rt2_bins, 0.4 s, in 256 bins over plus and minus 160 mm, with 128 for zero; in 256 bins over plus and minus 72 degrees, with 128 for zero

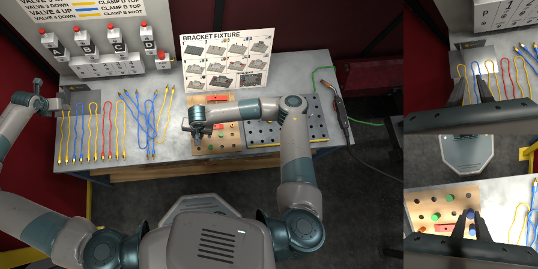R 497 -16 32, 0 0 -100, 25 97 0, 23. L 657 581 108, 31 0 -95, 1 -100 0, 34. Base. Camera 146 15 1199, 29 -4 -96, -9 -100 2

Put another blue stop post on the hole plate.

0 128 128 138 128 128 128 255 128 128 128 128 128 128 187 128 128 128
